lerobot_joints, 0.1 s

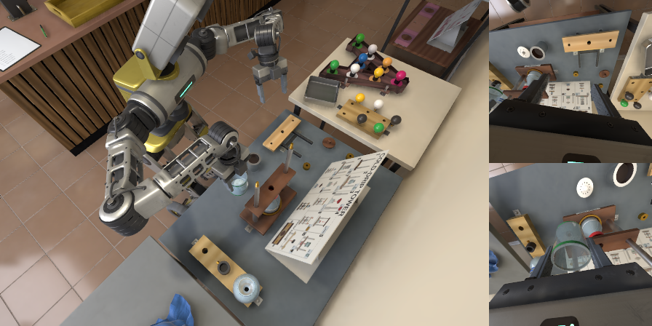R joints 111 49 -94 121 98 -93 84, 390 -178 975, 17 -4 -99, 23 97 0, 61. L joints 83 57 -54 132 94 -99 39, 359 176 1003, 29 -19 -94, 56 83 1, 83. Torso joints 331. Base. Camera 586 -487 1729, -23 43 -87, 90 44 -2
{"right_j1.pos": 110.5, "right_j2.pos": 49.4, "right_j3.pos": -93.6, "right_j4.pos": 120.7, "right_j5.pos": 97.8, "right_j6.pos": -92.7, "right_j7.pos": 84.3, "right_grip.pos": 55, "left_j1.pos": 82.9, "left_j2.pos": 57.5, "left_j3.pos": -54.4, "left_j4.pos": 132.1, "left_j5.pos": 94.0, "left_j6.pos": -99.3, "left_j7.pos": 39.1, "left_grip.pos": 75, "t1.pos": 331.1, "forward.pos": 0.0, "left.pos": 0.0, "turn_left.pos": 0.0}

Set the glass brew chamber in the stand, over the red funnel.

{"right_j1.pos": 112.4, "right_j2.pos": 39.6, "right_j3.pos": -92.8, "right_j4.pos": 112.0, "right_j5.pos": 100.5, "right_j6.pos": -93.4, "right_j7.pos": 85.4, "right_grip.pos": 46, "left_j1.pos": 82.9, "left_j2.pos": 57.5, "left_j3.pos": -54.4, "left_j4.pos": 132.1, "left_j5.pos": 94.1, "left_j6.pos": -99.3, "left_j7.pos": 39.0, "left_grip.pos": 75, "t1.pos": 331.2, "forward.pos": 0.0, "left.pos": 0.0, "turn_left.pos": 0.0}
